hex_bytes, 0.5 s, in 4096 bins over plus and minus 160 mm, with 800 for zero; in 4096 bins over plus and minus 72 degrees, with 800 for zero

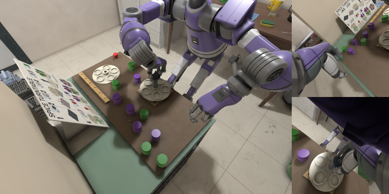R 34 512 538, 1 100 0, 66 0 75, 43, tips 16 15 125, 24 74 125, 6 74 126, -10 41 66. L 185 448 269, 0 100 0, 94 0 35, 49, tips 15 -14 124, 24 -79 125, 6 -79 125, -10 -40 66. Base. Camera 652, -2 79 62, 100 3 0

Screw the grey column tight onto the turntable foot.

8008048067FE802AC9B9880E9187CD7F57C27EB8007B87D58017FC7E08008008008008008007CF800800800800800800800800800800800800800800800
